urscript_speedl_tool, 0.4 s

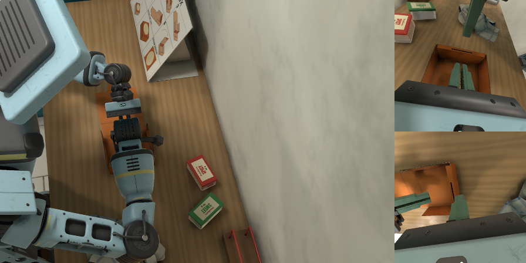R -101 1400 782, 2 99 12, 33 11 -94, 0. L -122 1425 878, 19 56 -81, -97 1 -23, 5. Base. Camera 2281, 6 84 54, 100 -7 0

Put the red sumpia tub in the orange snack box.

speedl(in_tool([-0.001, 0.047, -0.018, 0.54, 0.42, -1.08]), a=5) # right
rq_move(255) # right
speedl(in_tool([0.135, -0.168, 0.032, 0.14, -0.32, -0.14]), a=5) # left
rq_move(85) # left
set_base([0.000, 0.000, 0.000])
